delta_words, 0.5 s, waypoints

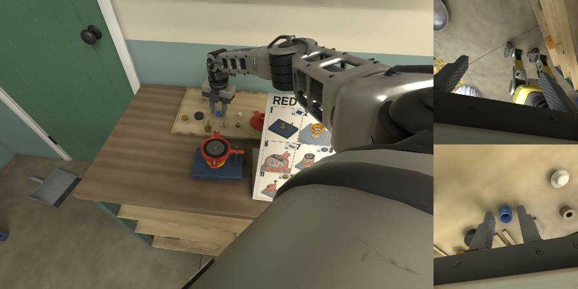R 6 515 586, 0 100 -1, 90 0 -43, 35. L -375 97 -65, 0 100 0, 76 0 65, 110. Base. Head -41 51. Camera 1344, 0 77 63, 100 0 0

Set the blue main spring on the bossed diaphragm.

R down 2 tipaway 1 close 25 B500500500
